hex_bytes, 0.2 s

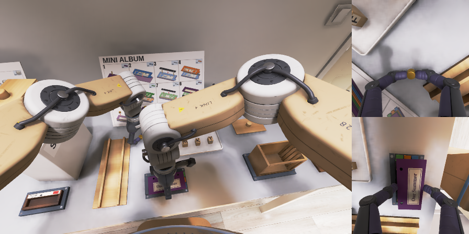R -31 560 175, 0 100 0, 16 0 -99, 54, tips 0 -35 146, 0 35 146. L -151 606 377, 0 100 0, -52 0 -85, 12, tips 0 16 130, 0 -13 130. Base. Camera 605, 0 77 63, 100 0 0

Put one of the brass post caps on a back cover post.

7E67B181E7FD7E781BAFB800800800800800800800800800800800800FFB800800800800800800800800800
